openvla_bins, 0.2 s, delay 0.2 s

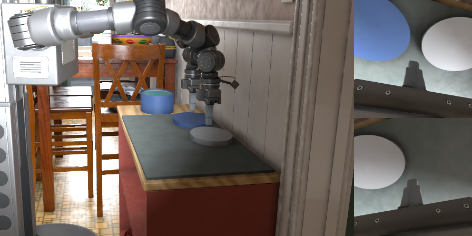R 110 13 1431, -2 97 24, 20 24 -95, 0. L 61 -43 1657, -2 97 23, 21 23 -95, 0. Base. Camera 451, 2 -97 -23

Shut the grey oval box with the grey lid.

138 138 132 128 127 128 1 138 138 133 128 128 128 0 128 128 128
